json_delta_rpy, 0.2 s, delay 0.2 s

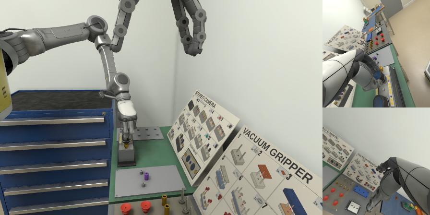R 569 -335 499, 0 0 -100, 100 0 0, 104, tips 9 -10 133, 25 112 135, 7 113 135, -11 113 131. L 527 124 109, 1 0 -100, -32 95 -1, 24, tips 15 -29 134, 26 -69 135, 7 -70 135, -11 -46 60. Base. Camera 516 -672 509, 19 93 -32, 98 -18 4

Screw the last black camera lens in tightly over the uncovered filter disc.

{"right": {"position": {"x": 0.0, "y": -0.4, "z": -0.1}}, "left": {"position": {"x": -0.1, "y": 0.2, "z": -0.4}, "rotation": {"roll": 0.4, "pitch": -0.2, "yaw": -24.4}, "grip": 0.09}}
